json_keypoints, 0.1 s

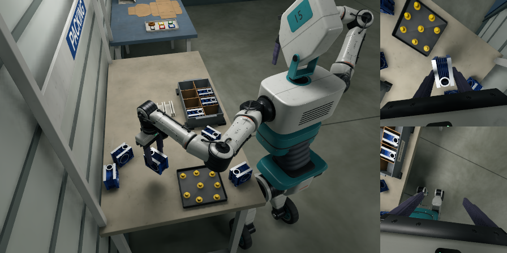R 330 -173 329, 0 0 -100, 0 -100 0, 128. L 139 647 173, 0 1 -100, -45 89 1, 55. Base. Camera -564 810 1038, 65 -30 -70, -44 -90 -1
{"right": {"points": [329.6, -173.1, 449.4, 329.6, -99.1, 329.4, 329.7, -247.1, 329.4]}, "left": {"points": [139.4, 646.7, 292.6, 122.2, 680.7, 172.9, 155.6, 614.0, 172.4]}, "base": [0.0, 0.0, 0.000]}

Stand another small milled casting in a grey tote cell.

{"right": {"points": [329.6, -173.5, 449.2, 329.6, -99.4, 329.3, 329.7, -247.3, 329.2]}, "left": {"points": [184.9, 605.8, 293.6, 180.4, 637.1, 173.4, 189.5, 573.0, 173.8]}, "base": [0.1, -0.1, 0.000]}
